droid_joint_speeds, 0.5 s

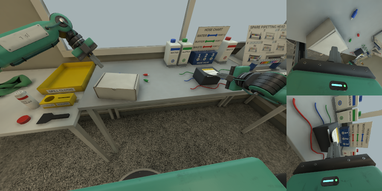R joints 93 102 -89 128 -134 37 -39, 542 -509 97, 93 -3 -38, 38 -1 93, 0. L joints 105 39 -90 79 -50 84 75, 646 147 147, -13 -55 -82, 56 -72 40, 0. Torso joints 477. Base. Head -8 44. Camera 136 -13 391, 71 -10 -70, -14 -99 0

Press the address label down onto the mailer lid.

[0.06, -0.13, 0.22, 0.11, 0.05, 0.33, 0.11, 1.00, 0.00, 0.00, 0.00, 0.00, 0.00, 0.00, 0.00, 1.00, 0.000, 0.000, 0.000, 0.000, 0.00, 0.00]
